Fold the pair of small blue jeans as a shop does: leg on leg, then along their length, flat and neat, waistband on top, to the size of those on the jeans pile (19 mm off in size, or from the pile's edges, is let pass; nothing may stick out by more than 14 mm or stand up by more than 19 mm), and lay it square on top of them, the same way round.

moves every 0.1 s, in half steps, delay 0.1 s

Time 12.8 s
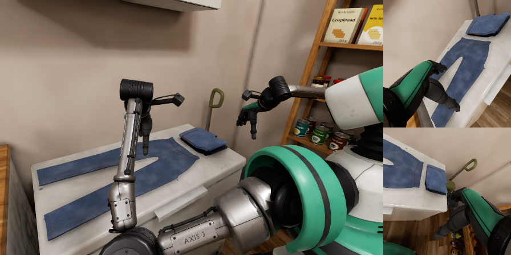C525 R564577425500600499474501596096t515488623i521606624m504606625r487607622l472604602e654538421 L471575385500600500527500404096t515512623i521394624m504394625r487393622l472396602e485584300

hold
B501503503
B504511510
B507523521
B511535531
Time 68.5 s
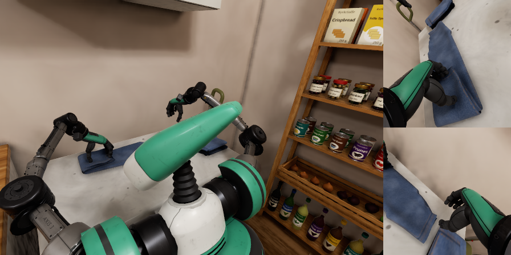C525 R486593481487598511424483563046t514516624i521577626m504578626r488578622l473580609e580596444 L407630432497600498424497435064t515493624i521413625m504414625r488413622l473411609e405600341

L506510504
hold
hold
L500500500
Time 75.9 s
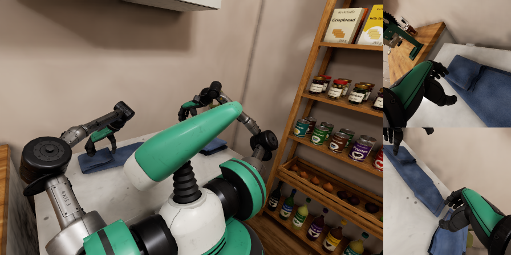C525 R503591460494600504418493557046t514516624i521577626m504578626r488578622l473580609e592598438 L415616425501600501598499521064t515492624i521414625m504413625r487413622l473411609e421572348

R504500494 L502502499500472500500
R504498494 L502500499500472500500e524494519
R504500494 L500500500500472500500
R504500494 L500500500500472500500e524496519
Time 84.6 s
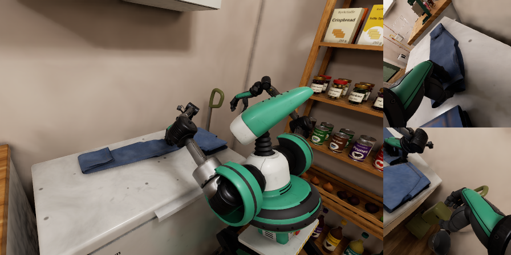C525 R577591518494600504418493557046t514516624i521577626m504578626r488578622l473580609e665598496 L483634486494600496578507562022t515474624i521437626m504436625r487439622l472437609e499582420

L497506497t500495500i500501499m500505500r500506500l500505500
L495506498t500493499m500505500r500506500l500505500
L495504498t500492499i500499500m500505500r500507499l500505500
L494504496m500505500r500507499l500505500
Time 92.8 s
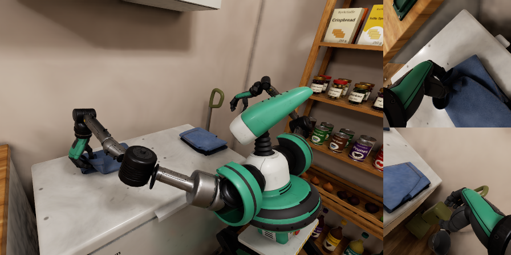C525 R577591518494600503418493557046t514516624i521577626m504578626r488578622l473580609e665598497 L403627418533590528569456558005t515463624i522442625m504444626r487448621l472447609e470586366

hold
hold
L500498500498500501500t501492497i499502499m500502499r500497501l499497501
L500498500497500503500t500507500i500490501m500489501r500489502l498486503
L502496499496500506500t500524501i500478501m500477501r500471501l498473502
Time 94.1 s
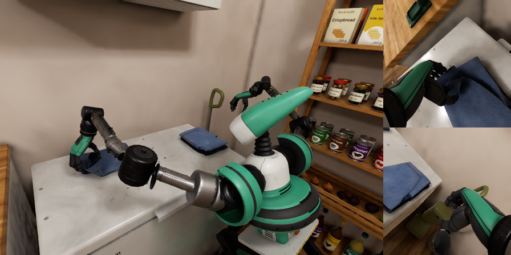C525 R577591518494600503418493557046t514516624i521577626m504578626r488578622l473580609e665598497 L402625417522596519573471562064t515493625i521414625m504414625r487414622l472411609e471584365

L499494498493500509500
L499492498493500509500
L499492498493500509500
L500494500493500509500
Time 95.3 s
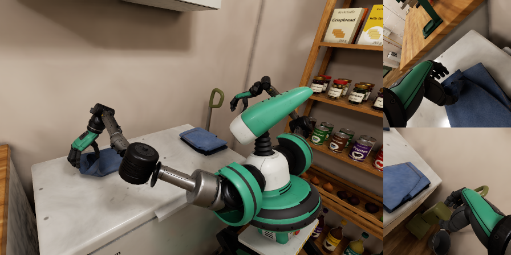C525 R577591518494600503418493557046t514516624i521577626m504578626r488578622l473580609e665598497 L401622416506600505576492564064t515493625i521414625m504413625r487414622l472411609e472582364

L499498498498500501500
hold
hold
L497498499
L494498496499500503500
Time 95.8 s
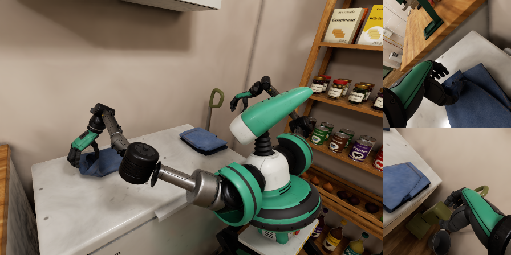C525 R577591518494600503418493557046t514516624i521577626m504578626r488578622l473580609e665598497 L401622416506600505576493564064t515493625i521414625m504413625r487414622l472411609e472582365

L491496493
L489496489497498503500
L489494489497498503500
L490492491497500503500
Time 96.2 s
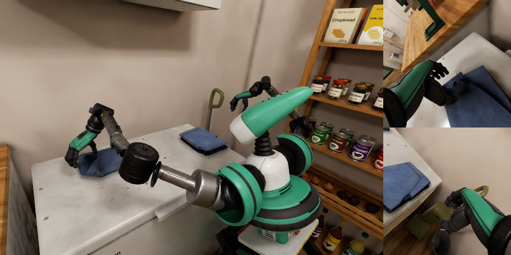C525 R577591518494600504418493557046t514516624i521577626m504578626r488578622l473580609e665598497 L399621414504600503576495565064t515493625i521414625m504413625r487414622l472411609e472582365

L491490493
L491488493499500503500
L493486492498500505500
L493484494
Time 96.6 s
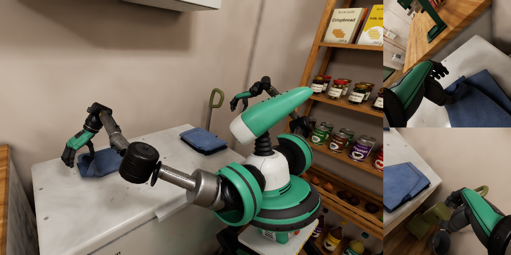C525 R577591518494600504418493557046t514516624i521577626m504578626r488578622l473580609e665598497 L397619412502600502576497565064t515493625i521414625m504413625r487414622l472411609e472581365

L494484496
L496484495498500501500
L497486497
L497486497
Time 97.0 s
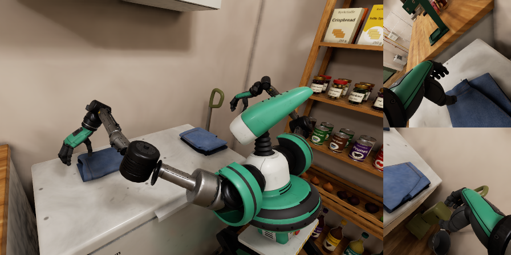C525 R577591518494600503418493557046t514516624i521577626m504578626r488578622l473580609e665598497 L395616411501600500576499565064t515493625i521414625m504413625r487414622l472411609e472581366

hold
hold
hold
hold
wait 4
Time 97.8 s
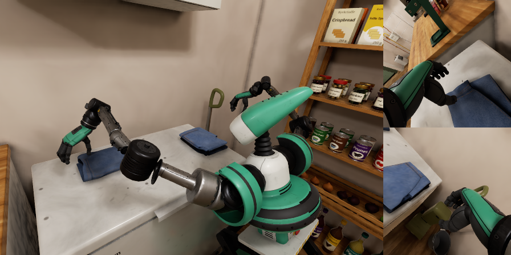C525 R577591518494600503418493557046t514516624i521577626m504578626r488578622l473580609e665598497 L395615411500600500576500565064t515493625i521414625m504413625r487414622l472411609e472580366

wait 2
L501500504502500499500t500496500i500506500m500505500r500505500l500505500
L500502506503500497500
L500504511505500496500t500496500i500506500m500505500r500505500l500505500
L500506511504500494500t500496500i500505500m500505500r500505500l500504500
L500510511506500493500t500496500m500505500
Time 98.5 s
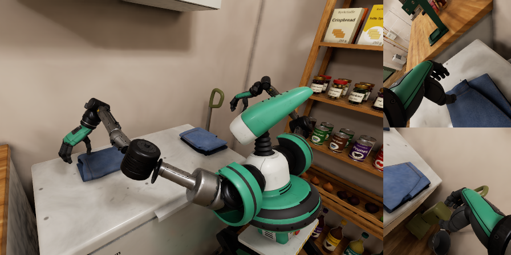C525 R577591518494600504418493557046t514516624i521577626m504578626r488578622l473580609e665598497 L395616413503600503576496565053t515488625i521421625m504419625r487419622l472418609e472581368

L500510511506500493500t500496500m500503500
L500512511506500493500t500499500
L500514511506500493500t500495500i500503500m500502500
L500516511508500493500t500499500i500501500m500501500
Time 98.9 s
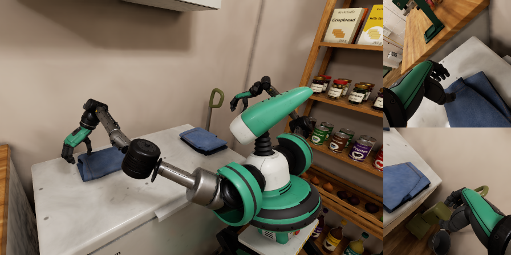C525 R577591518494600504418493557046t514516624i521577626m504578626r488578622l473580609e665598497 L395618416508599507575489565047t515485625i521423625m504423625r487422622l472420609e472582370

L500516511508500493500t500499500i500499500
L499520509505500492500m500499500
L499524509505500492500
L498526507506500493500
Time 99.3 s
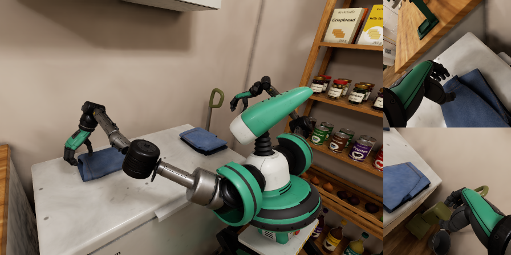C525 R577591518494600504418493557046t514516624i521577626m504578626r488578622l473580609e665598497 L395623418514598512575482564046t515484625i521423625m504423625r487422622l472420609e471584373

L500524504505500496500
L501524502503500497500
L501522502503500497500
L500520500503500497500
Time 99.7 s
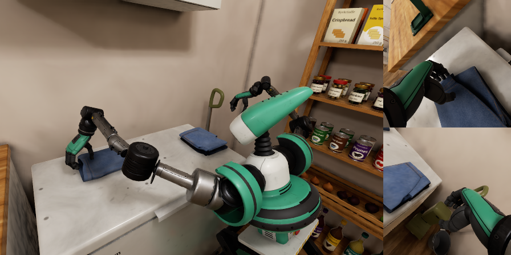C525 R577591518494600504418493557046t514516624i521577626m504578626r488578622l473580609e665598497 L395628419517597515574478563046t515484625i521422625m504423625r487422622l472420609e470587372

L502518499
L502516499
L500514500
L500508500
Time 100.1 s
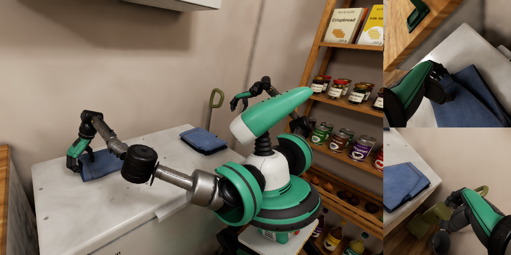C525 R577591518494600504418493557046t514516624i521577626m504578626r488578622l473580609e665598497 L395631419517597515574477563046t515484625i521422625m504423625r487422622l472420609e470588371

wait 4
L500502500
Li499501501
L500504500
L502504499t500500499i499501500
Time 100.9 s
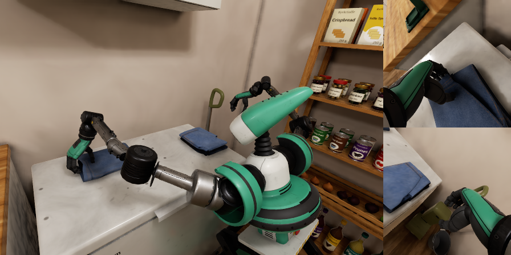C525 R577591518494600503418493557046t514516624i521577626m504578626r488578622l473580609e665598497 L395632419517597515574477563046t515484625i521423626m504423625r487422622l472420609e470588371

hold
L500502500
L501504502
Li501499500
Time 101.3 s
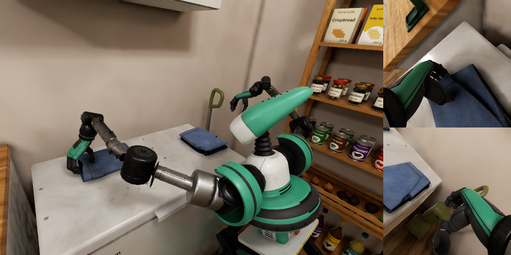C525 R577591518494600504418493557046t514516624i521577626m504578626r488578622l473580609e665598497 L395632419517597515574477563046t515484624i520424625m504423625r487422622l472420609e469589371

Lt500500501
L500502500
L500504500
hold
hold
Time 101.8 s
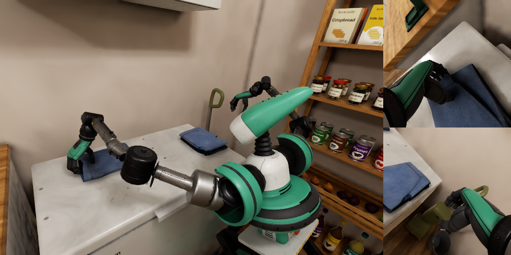C525 R577591518494600504418493557046t514516624i521577626m504578626r488578622l473580609e665598497 L395633419517597515574477563046t515483625i521423625m504422625r487422622l472420609e469589371

hold
L500504500501500497500
Lt501501500m501500500
L500506500503500497500
L499504498503500497500
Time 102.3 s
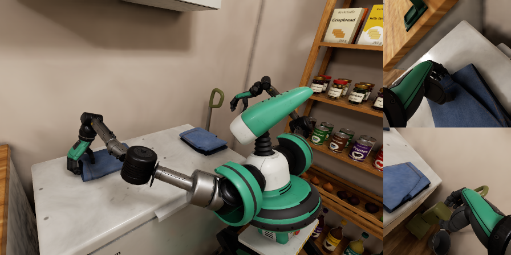C525 R577591518494600504418493557046t514516624i521577626m504578626r488578622l473580609e665598497 L395633419519597516574475563046t515484625i521423625m505422625r487422622l472420609e469589371

L499504498
L500504500
L500506500t500499500m499500500
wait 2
L501506502
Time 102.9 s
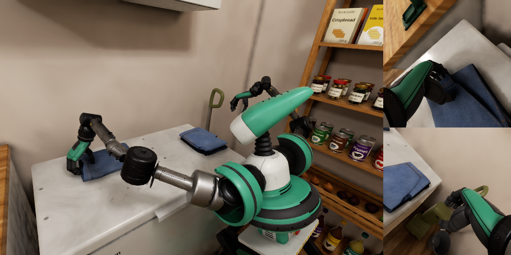C525 R577591518494600504418493557046t514516624i521577626m504578626r488578622l473580609e665598497 L395633419519597517573474563047t515484624i521423625m504422625r487422622l472420609e469589371

Lt499499500
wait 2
Lt500498500m500501500
Lt500497500i500502500m500502500r500503500l500502500
L503506501501500497500t500495500i500505500m500505500r500505500l500505500
L504506505502500495500t500495500m500505500r500505500
L504506505504500494500t500495500i500505500m500505500r500506500l500505500
L504504505504500494500t500495500i500505500m500505500r500506500l500505500
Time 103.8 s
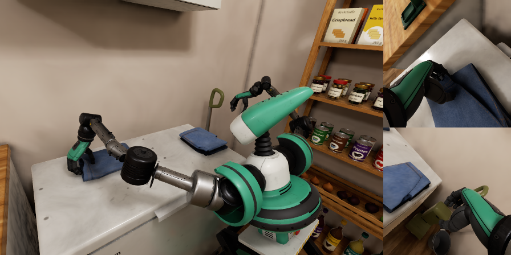C525 R577591518494600504418493557046t514516624i521577626m504578626r488578622l473580609e665598497 L396634419521596519573472563041t515482625i521426625m504426626r487427622l472425609e469590372

L506504504506500493500t500495500m500506500r500506500l500505500
L507504506505500492500t500494500i500505500m500506500r500506500l501505500
L506504504505500492500t500493499i500505500m500506499r500506499l501505500
L504504505507502491500t500492499i500505500m500506499r500507499l500505500
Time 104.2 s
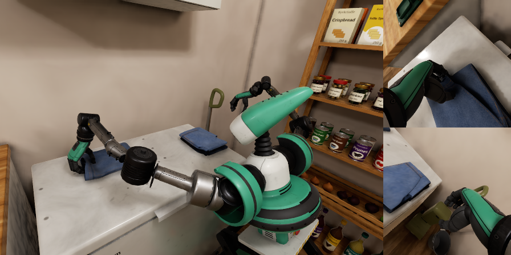C525 R577591518494600504418493557046t514516624i521577626m504578626r488578622l473580609e665598497 L397634420525594522571466561035t515480625i521430625m504431626r487433622l473431609e469590372

L504504505507500491500t500497499i500505500m500506499r500506499l500505500
L506504504507500491500i500505500m500506500r500506500l500505500
L506504504505500492500i500505500m500505500r500505500l500505500
L506502504506500493500t500497500i500506500m500506500r501505500l500505500
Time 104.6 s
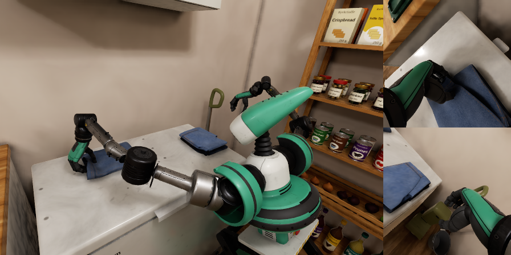C525 R577591518494600504418493557046t514516624i521577626m504578626r488578622l473580609e665598497 L398634421531591527569459559030t515481625i521435626m504437626r487440622l472437609e469591373

Lt500497500i500506500m500506500r501506500l500505500
L503502503501500497500i500506500m500506500r500506500l500506500
L501502502i500507499m500507499r500506499l500506500
L501504502i500508499m500507499r500507499l500506500
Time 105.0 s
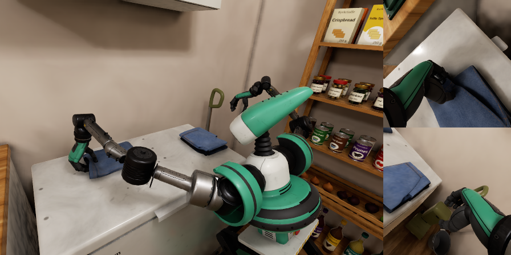C525 R577591518494600504418493557046t514516624i521577626m504578626r488578622l473580609e665598497 L398634422533590528568457559027t515483625i521440626m504442626r487445622l472444609e469591374

Li500507499m500507499r500507499l500506500
Li500507499m500507499l501505500
L503502501i500507499m501507499r500504500
L503504501i500506499m501507499
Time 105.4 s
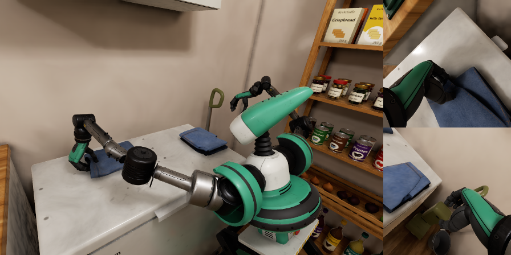C525 R577591518494600504418493557046t514516624i521577626m504578626r488578622l473580609e665598497 L398634422533590528568457559022t515484625i521446626m504449626r487451622l472450610e469591374

Li500506499
Li499506499m500504499
Lt501482498m500503498
L501504502t501474496i499508497m500506497
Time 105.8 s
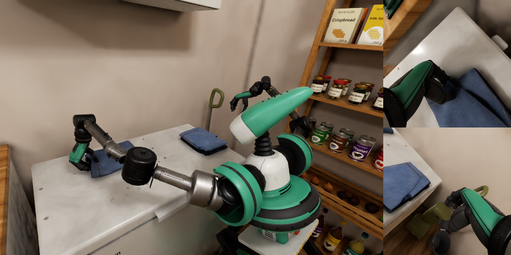C525 R577591518494600504418493557046t514516624i521577626m504578626r488578622l473580609e665598497 L399634422533590528568457559017t515483625i521450625m504451626r487453622l473451609e469591373

Lt502468492i499511495m501508496
Lt502470492i499511495
Li499510496
L498506501500500500500i498510496
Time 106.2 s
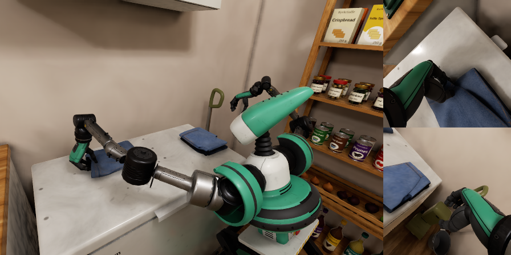C525 R577591518494600504418493557046t514516624i521577626m504578626r488578622l473580609e665598496 L399634422533590529568456559010t515477625i522452625m505453626r487453622l473451609e469591373

Lt503472492
Lt503471492i497511495
L500506500
L500500500i500512495
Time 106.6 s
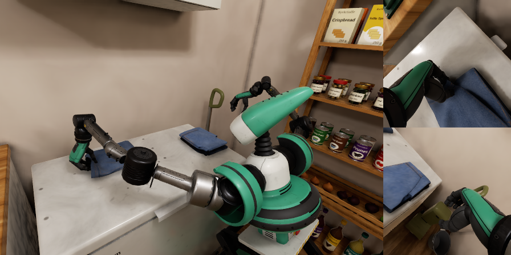C525 R577591518494600504418493557046t514516624i521577626m504578626r488578622l473580609e665598497 L399634422533590529568456558009t514476625i519452625m505453626r487453622l473451609e469591373

L498498501t503472492
L498498501498500501500
L500494500
L502488499497500503500
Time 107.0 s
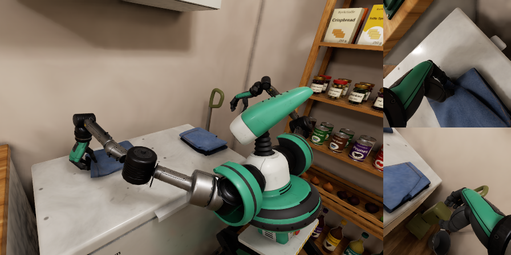C525 R577591518494600503418493557046t514516624i521577626m504578626r488578622l473580609e665598497 L399633422533590528568457559008t515475625i521452625m505453626r487453622l473451609e469591374

L503482501
L503480501497500503500
L503480501497500503500
L503480501497500503500
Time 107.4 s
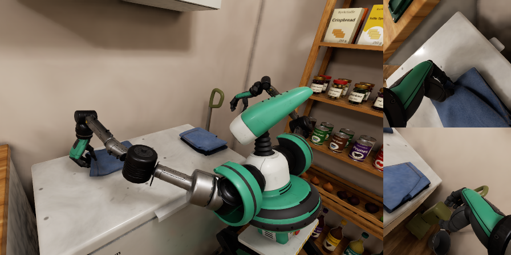C525 R577591518494600504418493557046t514516624i521577626m504578626r488578622l473580609e665598497 L399630422531591526570459559007t515474625i521452625m505453626r487453622l473451609e470589374

L503480501497500503500
L503480503495500504500
L503482503495500504500
L503482503498500505500
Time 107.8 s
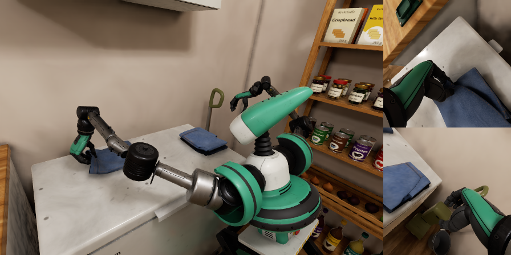C525 R577591518494600504418493557046t514516624i521577626m504578626r488578622l473580609e665598497 L400626423528593524571463561007t515474625i521452625m505453626r487453622l473451609e470588375

L503484503498500505500
L503488501
L502494499
hold
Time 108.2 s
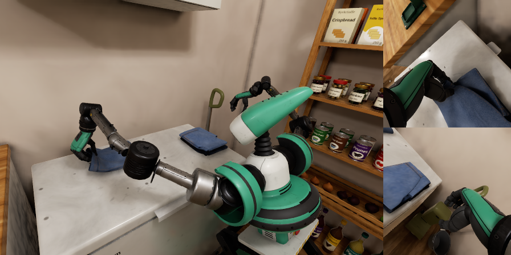C525 R577591518494600503418493557046t514516624i521577626m504578626r488578622l473580609e665598497 L400624423526594523571465561007t515474625i521452625m505452626r487453622l473451609e471587375

hold
L503488501498500501500
L506480504497500503500
L508472505497500503500
L510470505497500503500
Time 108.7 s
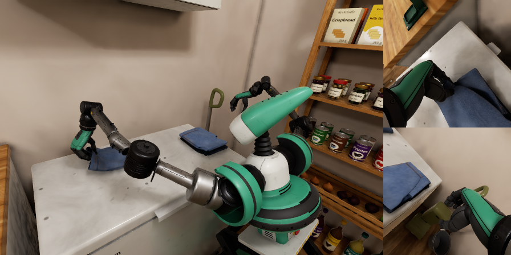C525 R577591518494600503418493557046t514516624i521577626m504578626r488578622l473580609e665598497 L401621424525595521572467561007t515474625i521452625m505452626r487453622l473451609e471585375

L509466507497500503500
L512466508497500503500
L514464510497500503500
L514462510495500504500
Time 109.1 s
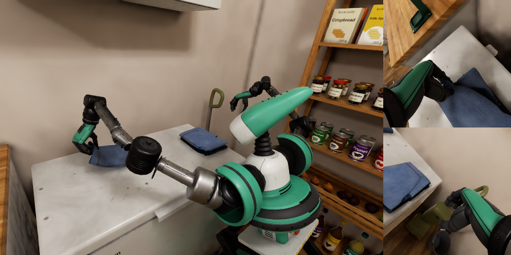C525 R577591518494600503418493557046t514516624i521577626m504578626r488578622l473580609e665598497 L403615425523595519573470562007t515474625i521452625m505452626r487453622l473451609e472582377

L517460511495500504500
L518460513496500506500
L520460514498500505500e512474510
L521460516497502503500
